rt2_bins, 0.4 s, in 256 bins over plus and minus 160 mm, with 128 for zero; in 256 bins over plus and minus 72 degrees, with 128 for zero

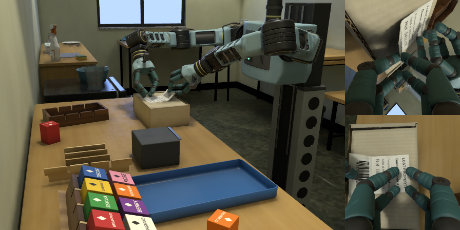R 573 -12 906, -5 52 -85, 100 4 -3, 9, tips 19 -13 131, 19 13 131, -19 12 131, -19 -12 131. L 478 -14 917, 60 -55 -58, 71 3 71, 0, tips 18 3 129, 19 -8 130, -19 -5 131, -19 5 131. Base. Camera 915 1276 1234, -31 -90 -30, -95 32 1

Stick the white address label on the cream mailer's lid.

0 126 128 128 129 117 128 234 128 128 128 128 128 128 128 128 127 128 128 128 128 128 128 128 128 128 255 128 128 128 128 128 128 128 128 128 128 128 128 128 128 128
